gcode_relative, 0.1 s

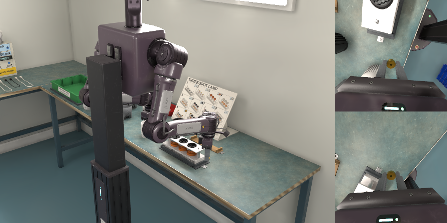R 309 -222 96, 0 1 -100, -79 -62 -1, 25. L 285 198 99, 0 0 -100, -99 -16 0, 25. Base. Camera -851 -1292 1018, 59 70 -40, 76 -64 0

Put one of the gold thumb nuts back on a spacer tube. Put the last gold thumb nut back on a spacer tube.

T1 G91 G1 X2.0 Y6.7 Z9.6 A-0.2 B0.1 C4.6 S16.4
T2 G91 G1 X3.9 Y-6.8 Z8.8 A0.1 B-0.1 C2.9 S16.7
